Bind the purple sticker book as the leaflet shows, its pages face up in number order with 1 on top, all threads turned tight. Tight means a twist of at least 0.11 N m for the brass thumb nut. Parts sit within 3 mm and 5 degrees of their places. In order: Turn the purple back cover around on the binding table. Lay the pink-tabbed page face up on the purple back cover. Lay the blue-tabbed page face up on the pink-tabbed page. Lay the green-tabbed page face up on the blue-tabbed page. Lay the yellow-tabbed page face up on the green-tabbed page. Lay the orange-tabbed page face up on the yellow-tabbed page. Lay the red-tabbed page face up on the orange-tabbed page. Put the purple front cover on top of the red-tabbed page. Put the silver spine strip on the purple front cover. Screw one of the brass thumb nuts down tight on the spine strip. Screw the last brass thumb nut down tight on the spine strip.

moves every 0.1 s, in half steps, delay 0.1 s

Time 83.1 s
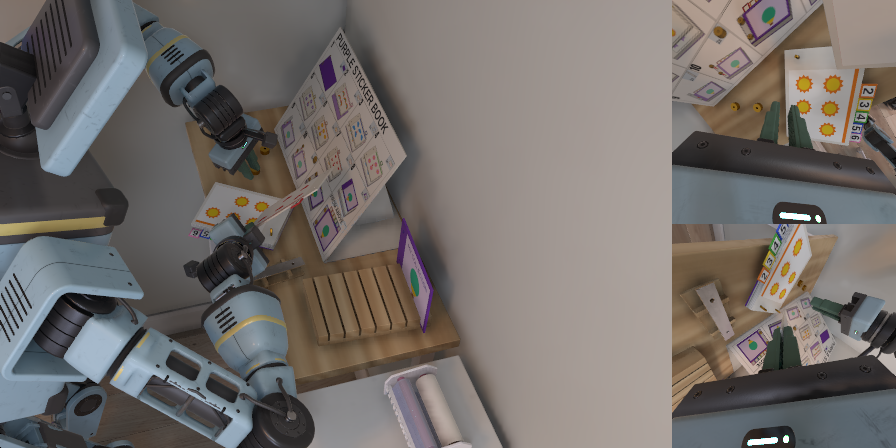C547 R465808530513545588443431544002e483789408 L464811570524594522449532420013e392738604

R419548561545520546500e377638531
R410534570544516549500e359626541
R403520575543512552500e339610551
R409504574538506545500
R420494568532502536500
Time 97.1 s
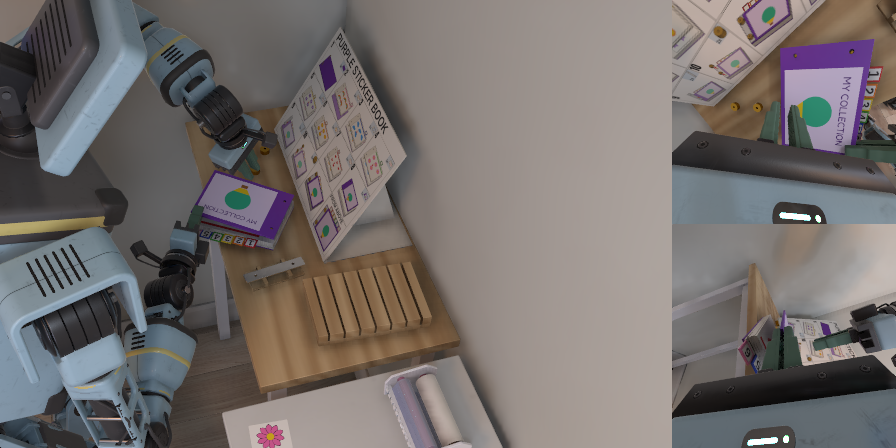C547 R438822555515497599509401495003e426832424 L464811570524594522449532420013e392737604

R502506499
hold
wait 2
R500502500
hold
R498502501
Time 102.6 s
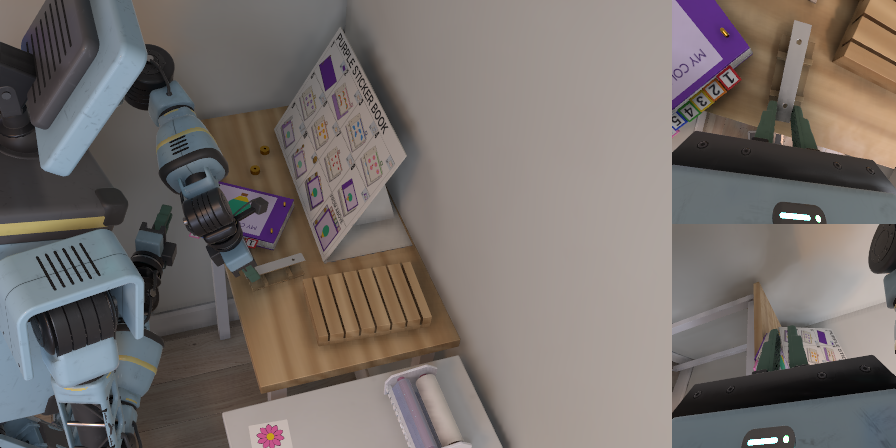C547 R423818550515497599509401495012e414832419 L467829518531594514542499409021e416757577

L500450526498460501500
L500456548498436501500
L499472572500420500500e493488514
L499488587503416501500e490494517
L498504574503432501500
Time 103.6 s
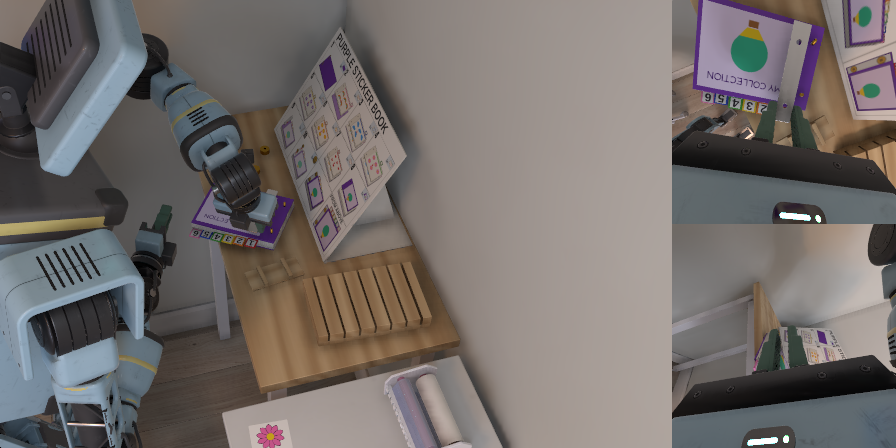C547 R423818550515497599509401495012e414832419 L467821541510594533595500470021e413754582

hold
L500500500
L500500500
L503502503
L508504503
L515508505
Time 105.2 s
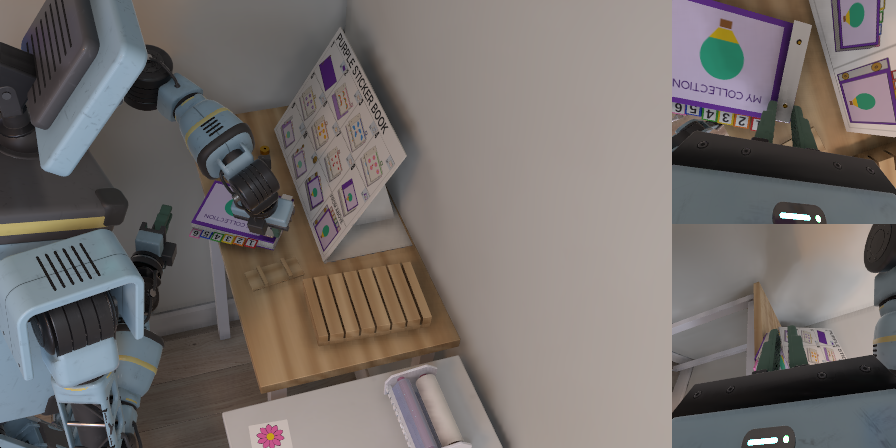C547 R423818550515497599509401495012e414832419 L475828544510594533596500471021e415758579

L500504500
hold
hold
L500500500500500500511
hold
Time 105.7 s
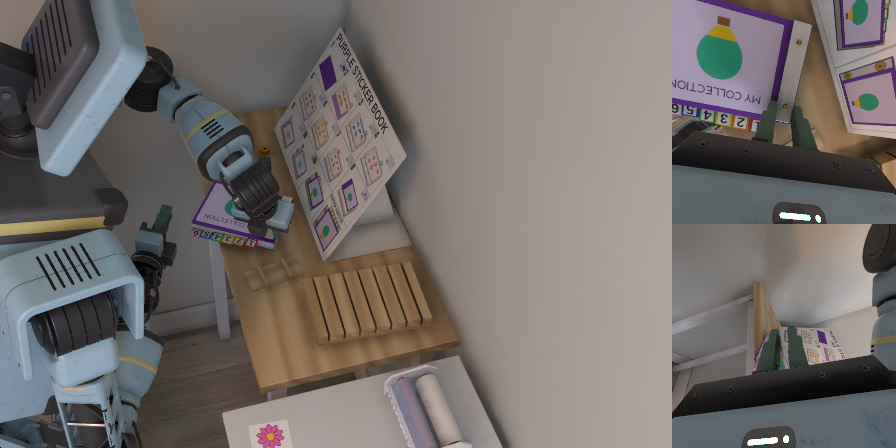C547 R423818550515497599509401495012e414832419 L475829544510594533596500471021e415759579

hold
hold
hold
L500490500
L498478501
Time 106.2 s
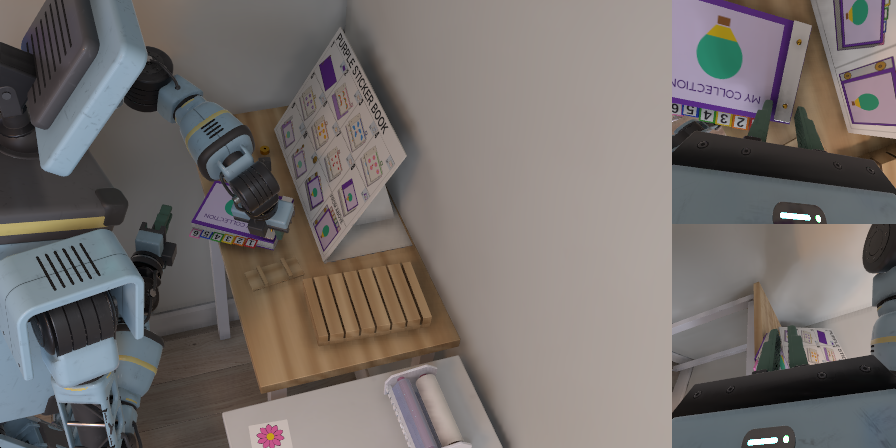C547 R423818550515497599509401495012e414832419 L475828544510594533596500471032e415759579

L499462503
L500452511499502503500
L497454534493502505500
L492464560486500508500
L487478588479500511500
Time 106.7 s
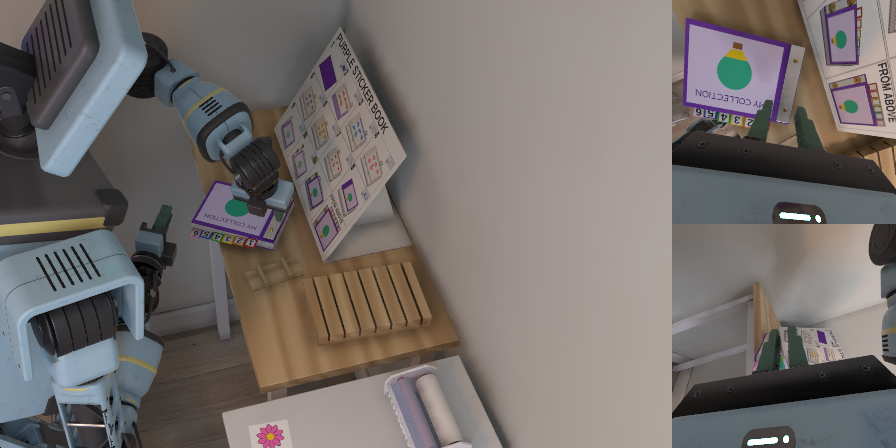C547 R423817550515497599509401495012e414832419 L474818549508595529595501470032e413754582

L484494608474500511506
L484504619477498507500
L485506621481498506500
L485506621482500503500
L483508622486500502500
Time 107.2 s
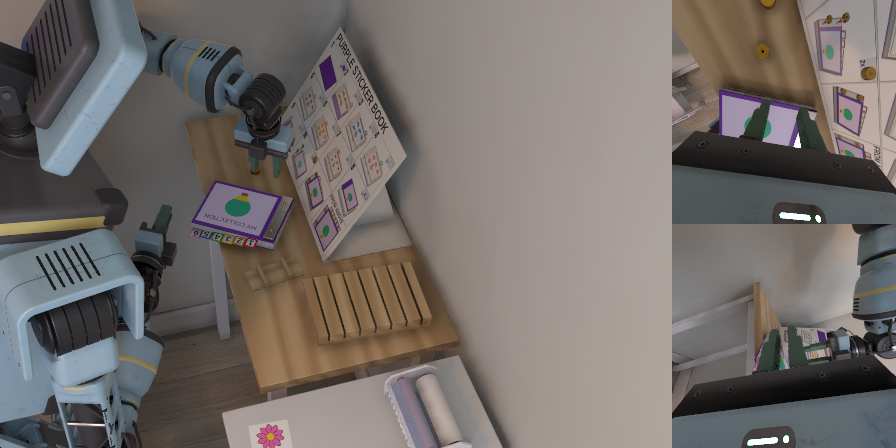C547 R423818550515497599509401495012e414832419 L471816580500600509595502470038e399754599

L482510620489500500500
L485512615492500501500
L489520593494498500500
L492526570
L495524539
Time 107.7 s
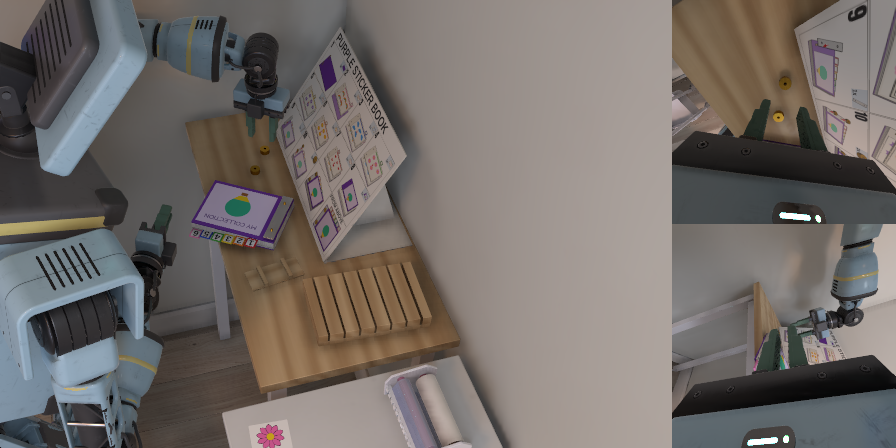C547 R423818550515497599509401495012e414832419 L467821609500600499596500471038e391757605

L498518516
L501510502
hold
hold
L500502500
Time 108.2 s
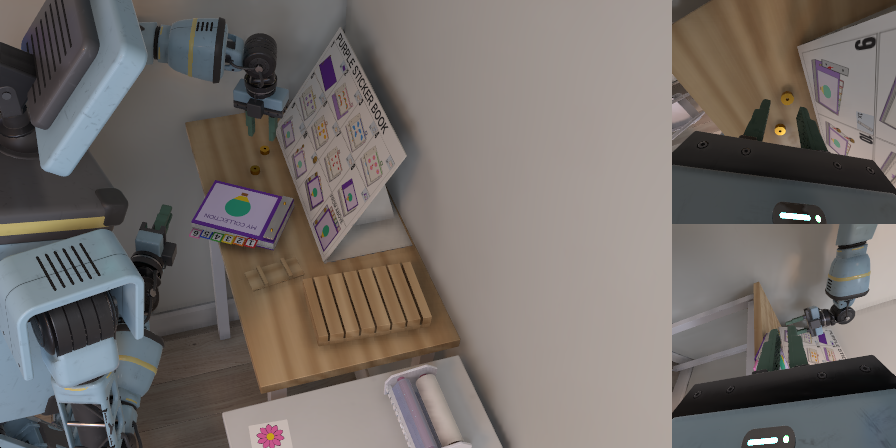C547 R423818550515497599509401495012e414832419 L467824613500600500596500471038e391759605

hold
L500500500
L500504500500500500497
L502512499
L504526498
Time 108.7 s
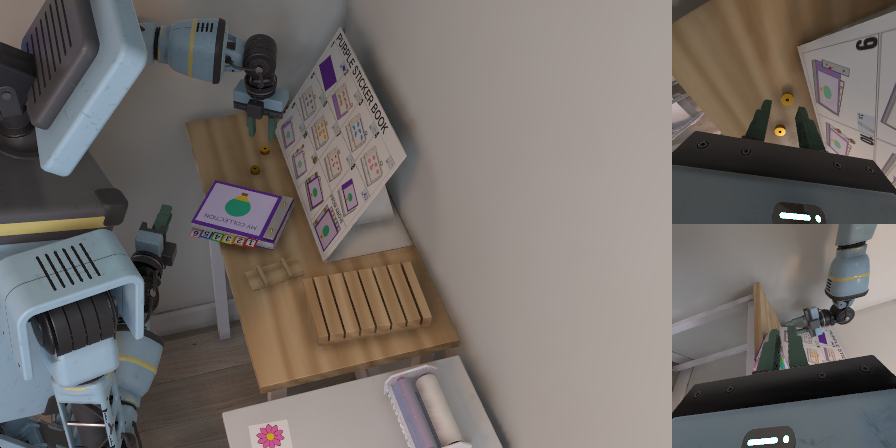C547 R423818550515497599509401495012e414832419 L467825613500600500596500471035e391760605

L506534500
L504536498
L502532499
L500524500
L502516499
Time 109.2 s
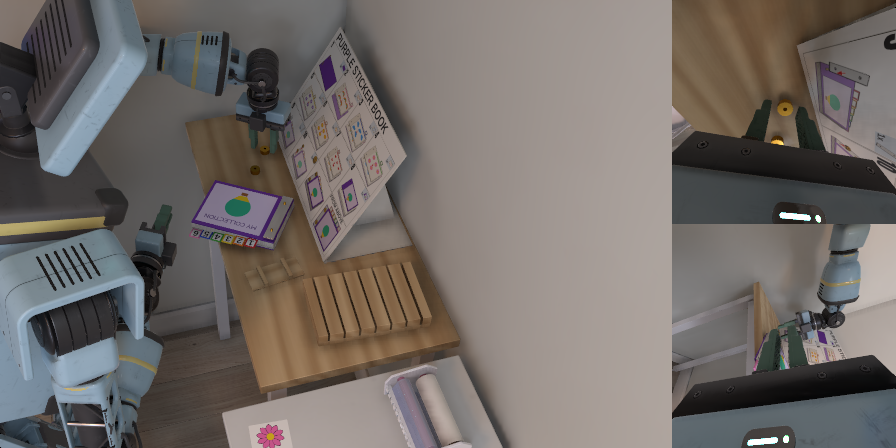C547 R423818550515497599509401495012e414832419 L468833612500600500596500471035e393764603

L502510499
L500504500
hold
L500500500500500500477
L500500500
hold
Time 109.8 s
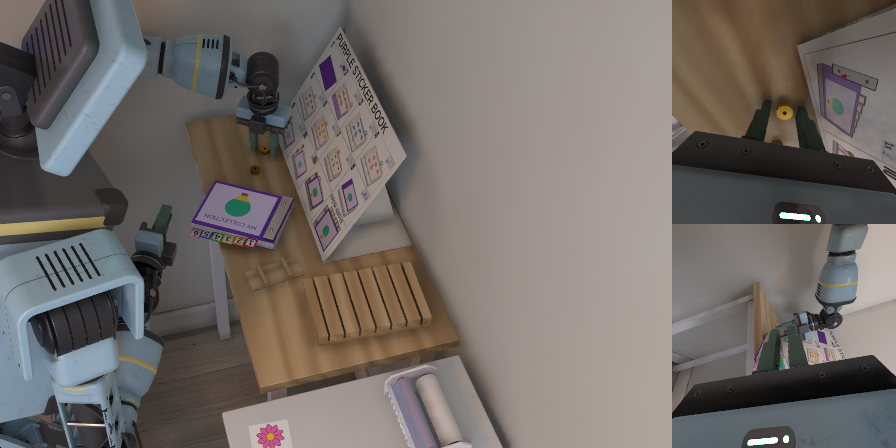C547 R423818550515497599509401495012e414832419 L468835612500600500596500471030e393765602

hold
hold
hold
L500488500
L499472498
L502452490500494500500e501470508
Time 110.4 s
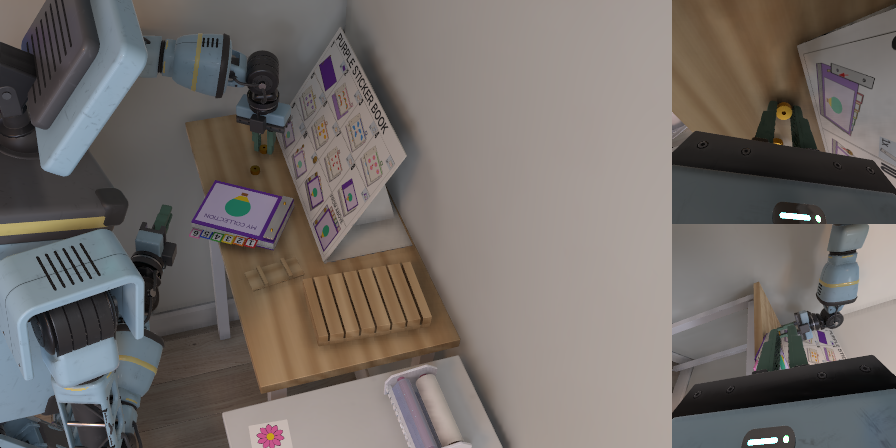C547 R423818550515497599509401495012e414832419 L468833612500600500596500471020e393765603

L508442477499482503500
L516444450497462503500
L525456420495446504500
L533474397496438502500
L536490383498434501500
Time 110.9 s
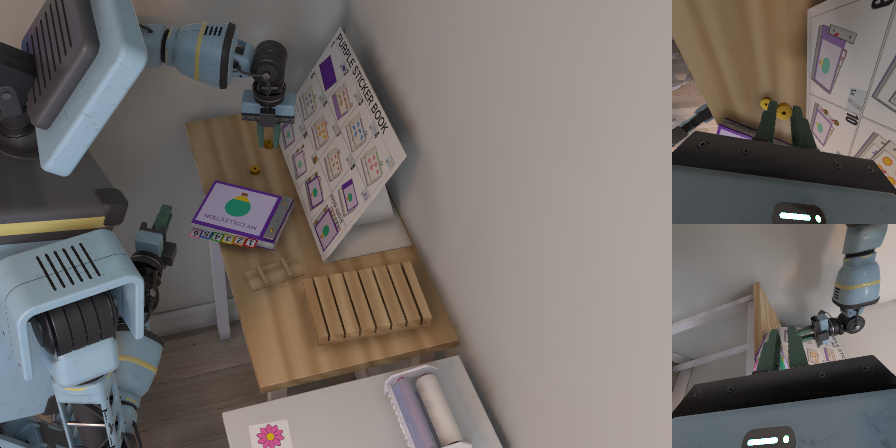C547 R423818550515497599509401495012e414832419 L472820599498600497600502503020e395758602

L538498376500438500500
L537500379504446498500
L533506396506456498500
L526510416504468498500
L515514446502480499500
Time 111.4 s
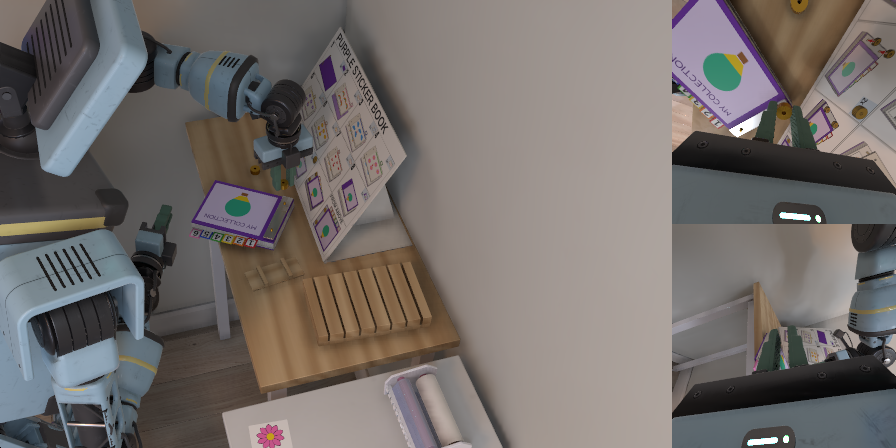C547 R423818550515497599509401495012e414832419 L481820567500600499586501550020e406758591

L508514473502490499500
L503510492
hold
hold
L500498500
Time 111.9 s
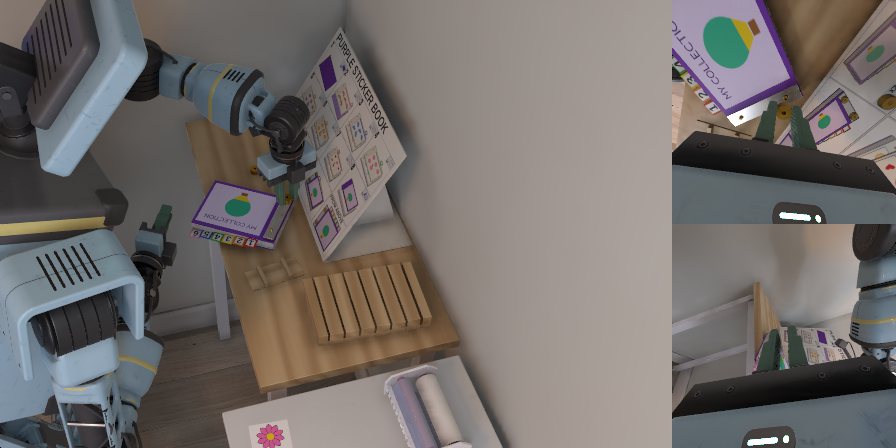C547 R423818550515497599509401495012e414832419 L483823562500600500583500556020e410760587

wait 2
L497502503
L495502509
L492504512
L492506512
L494510507
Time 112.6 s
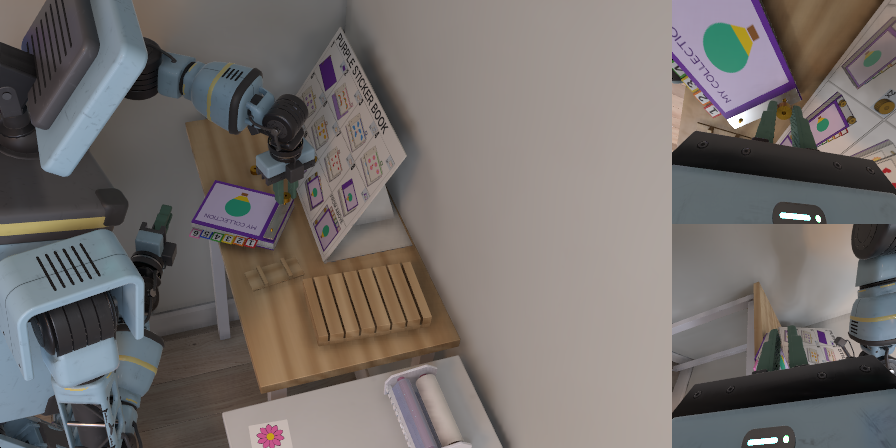C547 R423818550515497599509401495012e414832419 L482823563500600500583500556020e409760588

L499510503
L502510499
L503510497
L501510497
L501508497
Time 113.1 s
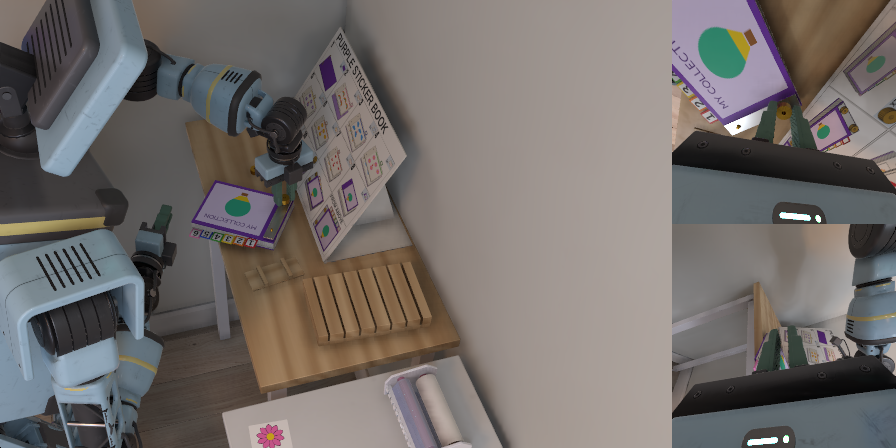C547 R423818550515497599509401495012e414832419 L481826564500600500583500556020e408761588

hold
hold
hold
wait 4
L501500497500544500500
L501500497500590500500
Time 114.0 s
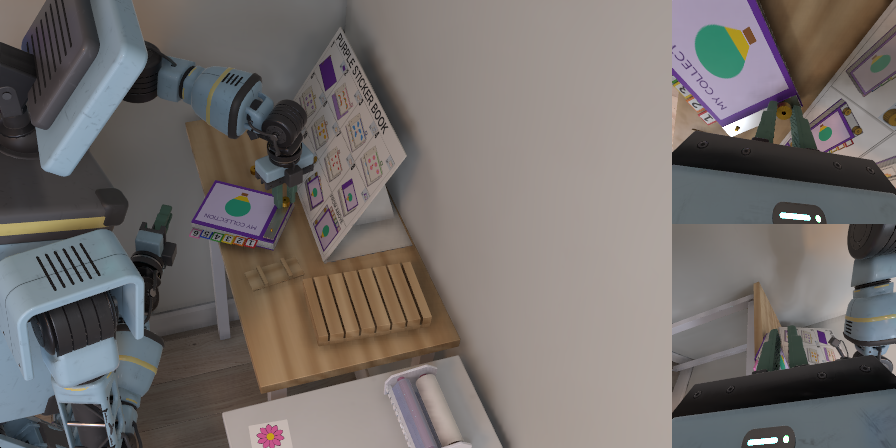C547 R423818550515497599509401495012e414832419 L481827564500600500585500552020e408762588

L501500497500608500500
L500500500499608503500
L500502500499608503500
L500502500500608500500
L500502500500608500500
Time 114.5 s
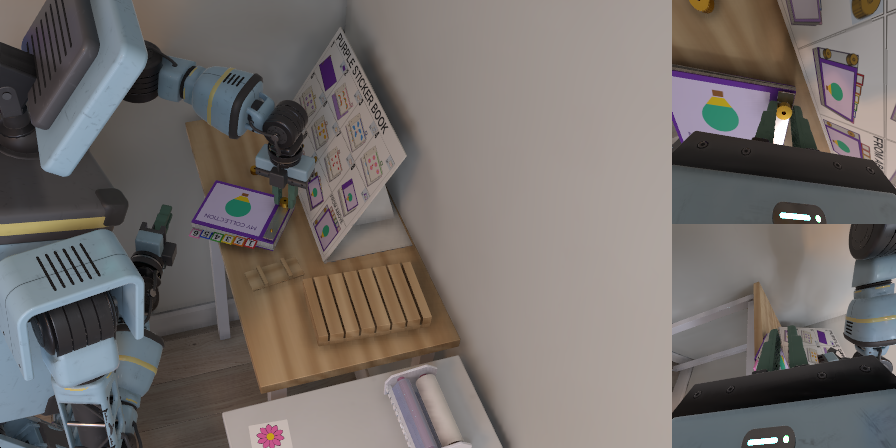C547 R423818550515497599509401495012e414832419 L482827563500600500589500455020e409761588

L500500500500610500500
L499500498500608500500
L497500499501608502500
L497500499501610502500
L498500501501610502500
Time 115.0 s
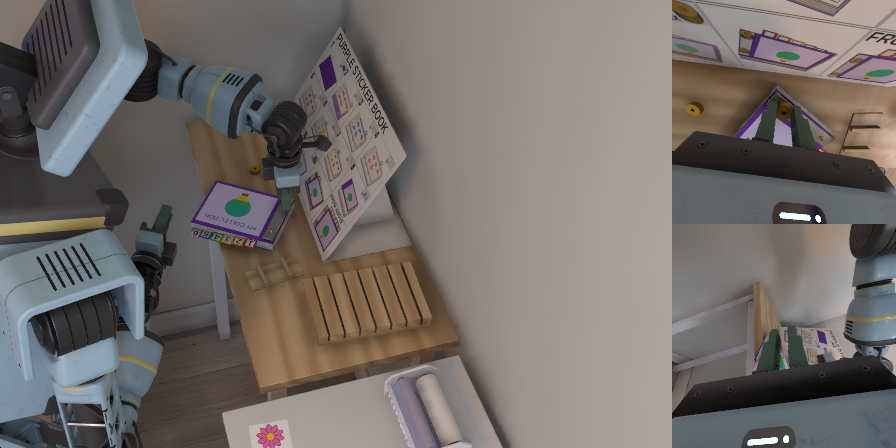C547 R423818550515497599509401495012e414832419 L482827563500600500508500400020e409761588

L500500500501608502500
L500500500501608502500
L498500501500610500500
L498500501498610501500
L498500501499610503500
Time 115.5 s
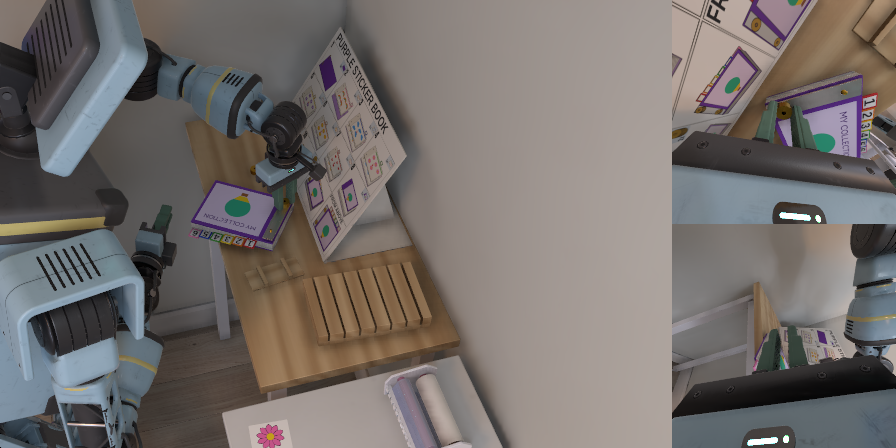C547 R423818550515497599509401495012e414832419 L481827563500600500418500443020e409760588

L498500501501608502500
L498500501501608502500
L501500502501608502500
L501500502501608502500
L501500502501608502500
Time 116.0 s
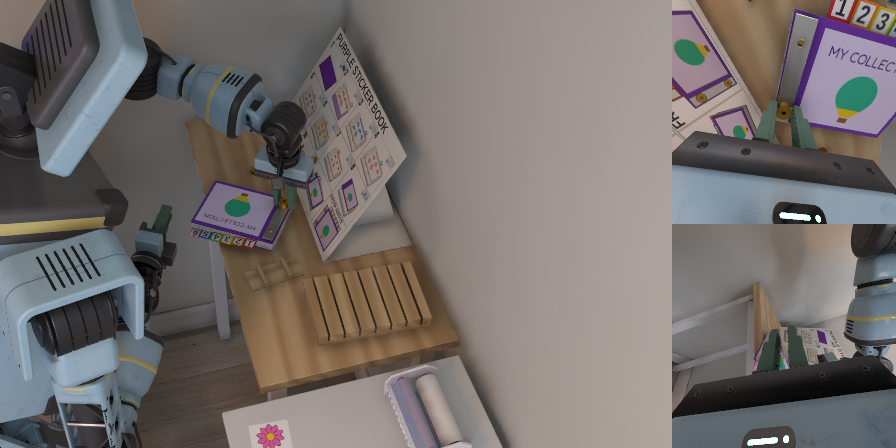C547 R423818550515497599509401495012e414832419 L481827563500600500409500541020e409760588

L499500503499610503500
L501500502499610503500
L501500502501608502500e501492497
L500500500500600500500
L500500500500564500500
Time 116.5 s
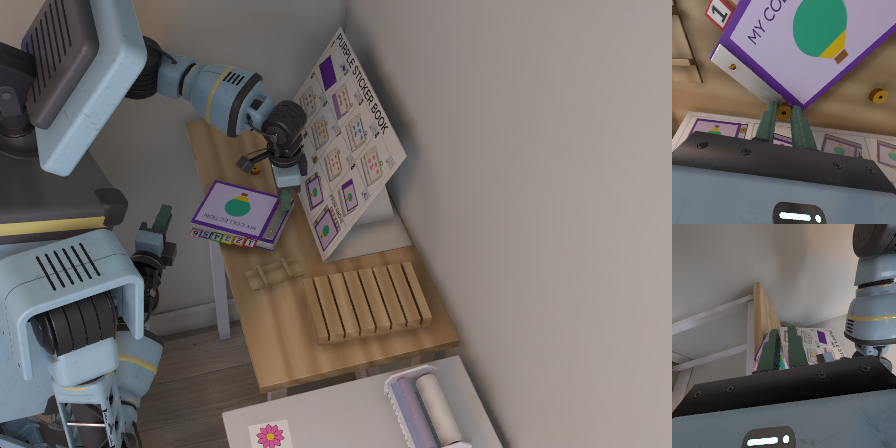C547 R423817550515497599509401495012e414832419 L481827564500600500488500599020e409759588

hold
L500500500500504500500
hold
hold
L500500500500456500510
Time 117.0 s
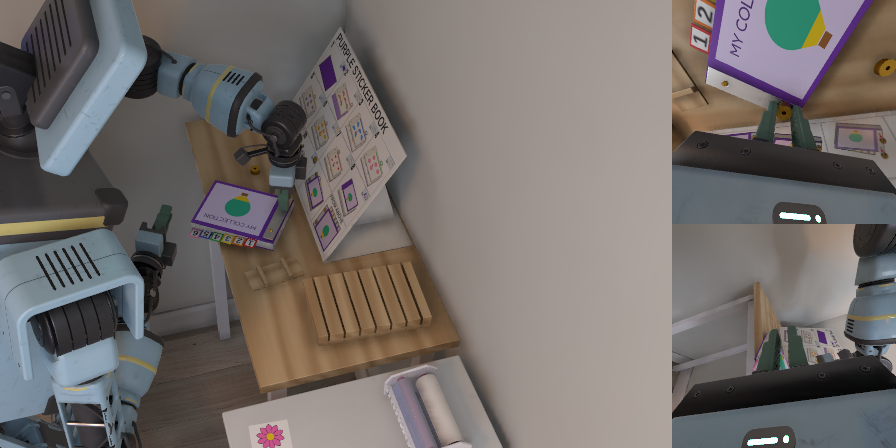C547 R423818550515497599509401495012e414832419 L481827564500600500507500600020e409759588

L500498500500412500509
L500498500502396499500
L500500500502394499500
L500500500499394498500
L500500500499394498500
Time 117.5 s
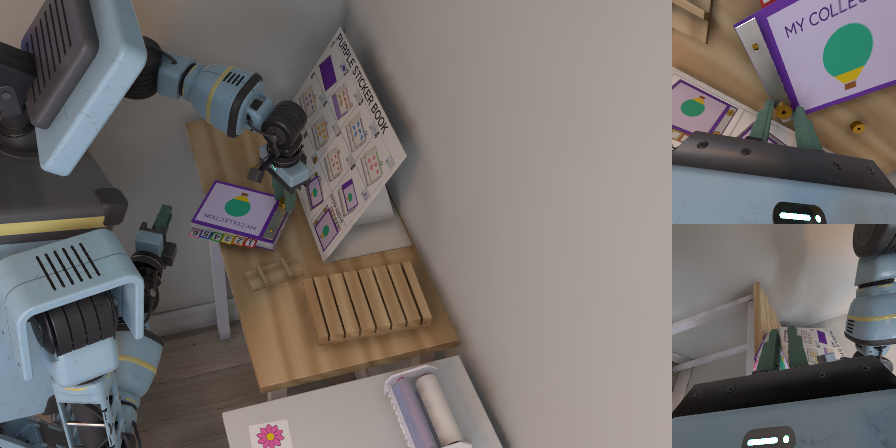C547 R423818550515497599509401495012e414832419 L481827564500600500431500572029e409759588

L500500500500396500500
L500500500500396500500
L500500500499394498500e501494502
L500500500499394498500
L500498500502396499500
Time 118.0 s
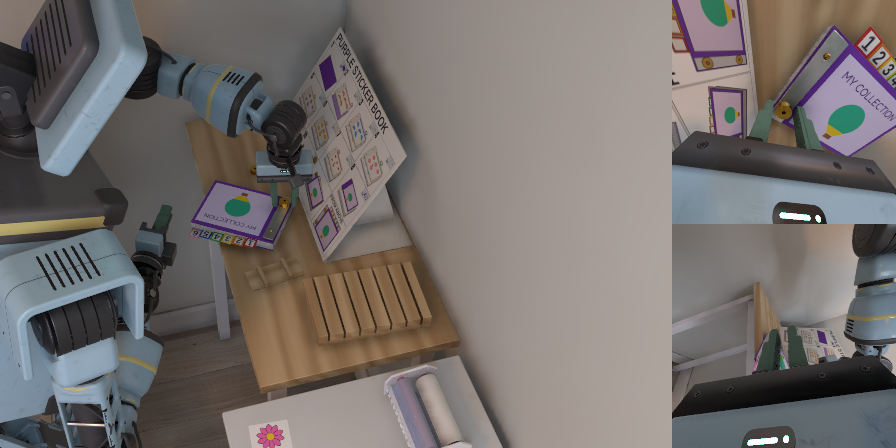C547 R423818550515497599509401495012e414832419 L481827564500600500402500481029e409759588

L500500500500396500500
L500500500500396500500
L500500500500394500500
L500500500501394497500
L500500500501394497500
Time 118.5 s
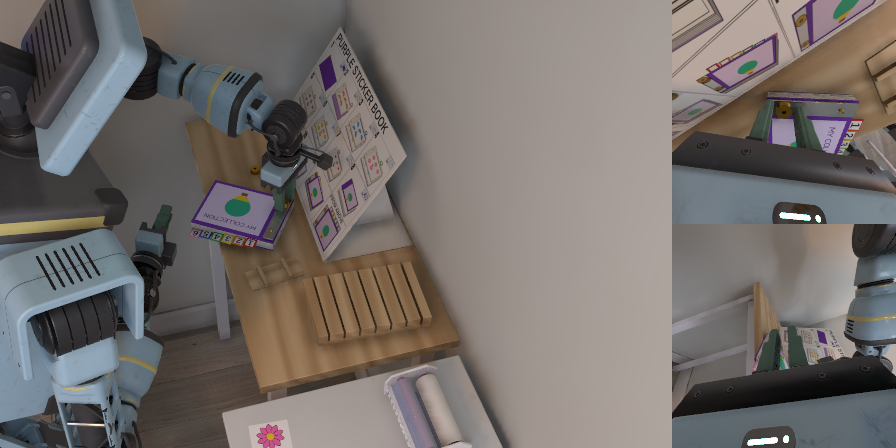C547 R423818550515497599509401495012e414832419 L481827564500600500462500407029e409759588

L500500500500396500500
L500500500500394500500
L500500500500396500500
L500500500500396500500
L500502500500396500500
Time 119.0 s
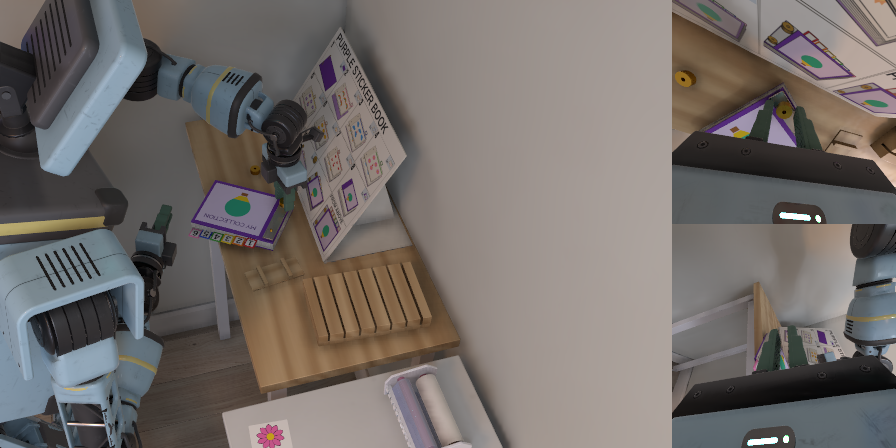C547 R423818550515497599509401495012e414832419 L481827564500600500558500418029e409760588

L499502498501394497500
L500500500502394499500e498496501
L500498500500394500500
L500498500499396498500
L500502500500396500500
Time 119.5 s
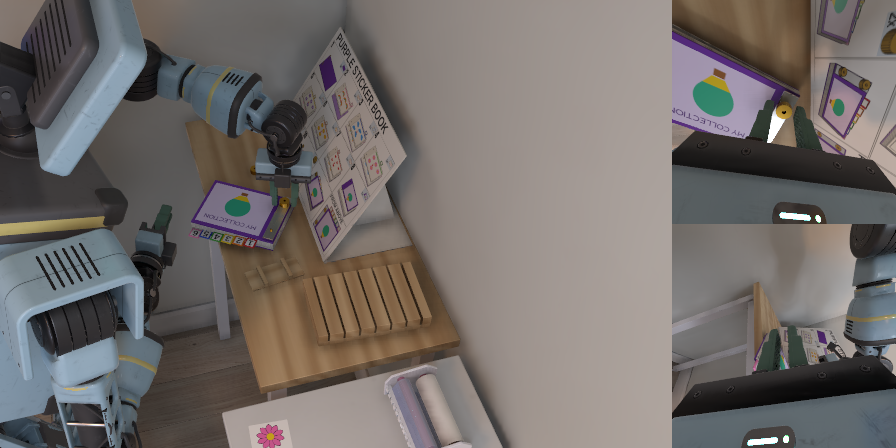C547 R423818550515497599509401495012e414832419 L481827564500600500600500505029e409760588

L500502500500396500500
L500500500500408500482
L500500500500484500500
L500500500500562500500
L500500500500598500500
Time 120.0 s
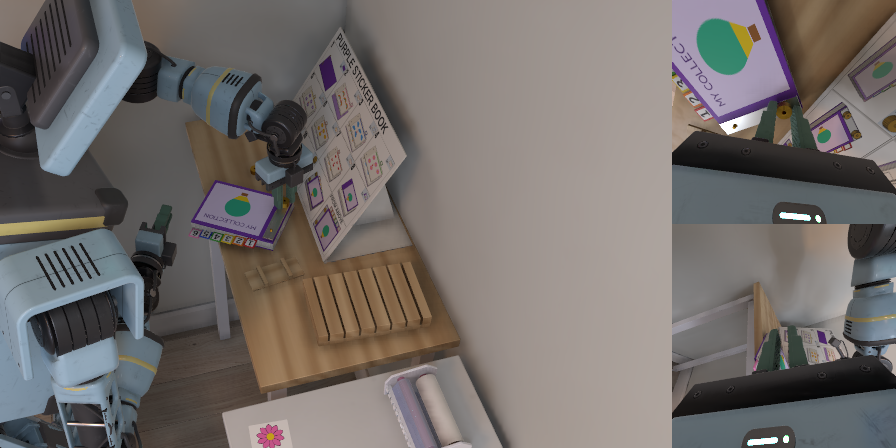C547 R423818550515497599509401495012e414832419 L481827564500600500584500555021e408762588

L500500500500606500500
L500500500500606500500
L500500500501604502500
L500500500501606502500
L500500500501600502500
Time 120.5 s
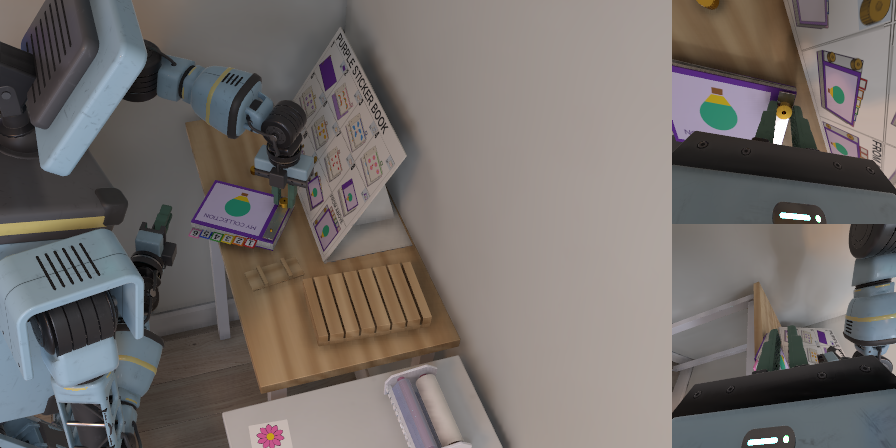C547 R423818550515497599509401495012e414832419 L481827564500600500592500460020e408761588

L500500500500576500500
L500500500500550500500
L500500500500538500500
L500500500500534500500
L500500500501534502500
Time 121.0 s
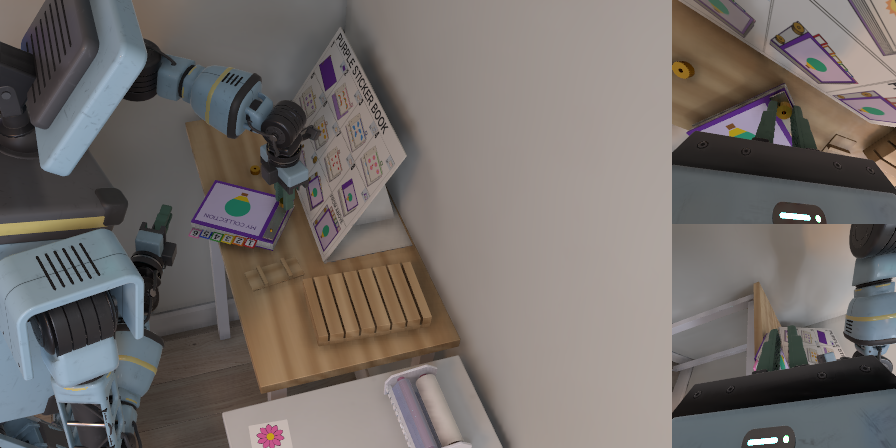C547 R423818550515497599509401495012e414832419 L481827564501600500554500416020e408761588

L500500500501540502500
L500500500500564500500
L500500500500590500500
L500500500501602502500
L500500500501604502500
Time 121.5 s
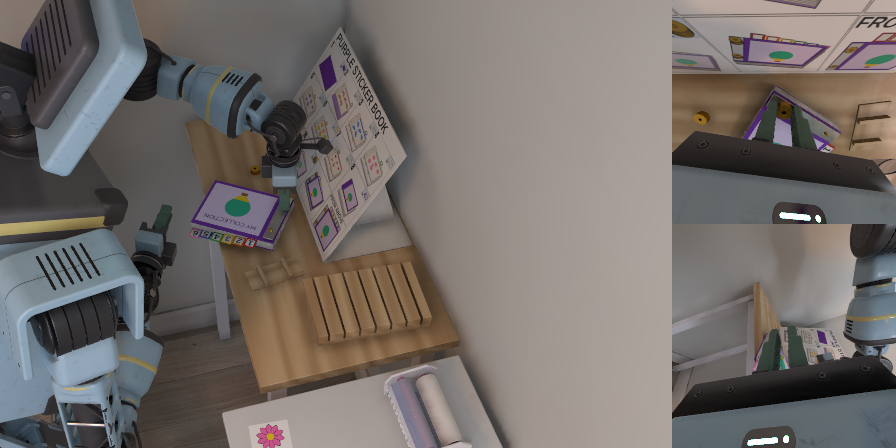C547 R423818550515497599509401495012e414832419 L481827564500600500495500400020e409760588

L500500500501606502500
L500500500500606500500
L500500500498604501500
L500500500499606503500
L500500500501606502500
